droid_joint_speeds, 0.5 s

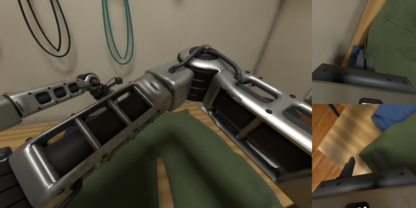R joints 108 -9 -94 114 -107 69 81, 268 175 845, 33 38 -86, 75 -66 0, 56. L joints 93 15 -93 54 -74 56 -48, 647 13 845, 33 -48 -81, -95 -19 -27, 4. Torso joints 245. Base. Head -14 29. Camera 128 -23 1146, 85 -22 -48, -25 -97 0

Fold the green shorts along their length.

[-0.08, -0.19, -0.17, -0.17, -0.14, -0.01, 0.07, 0.49, 0.00, 0.00, 0.00, 0.00, 0.00, 0.00, 0.00, 0.95, 0.000, 0.000, 0.000, 0.000, 0.00, 0.00]
